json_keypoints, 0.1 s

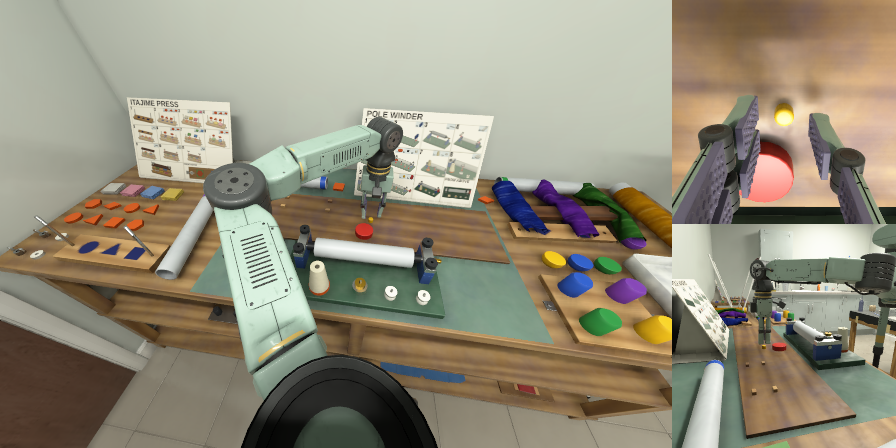R 776 -96 54, 0 0 -100, -11 -99 0, 35. Base. Head 2 45. Camera 237 3 530, 71 2 -71, 3 -100 0
{"arm": {"points": [775.4, -95.3, 173.7, 778.9, -68.0, 53.7, 772.6, -123.1, 53.7]}, "base": [0.0, 0.0, 0.000], "head": [0.032, 0.785]}

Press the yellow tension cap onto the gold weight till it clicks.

{"arm": {"points": [774.4, -95.3, 157.7, 777.8, -68.0, 37.6, 771.6, -123.1, 37.8]}}
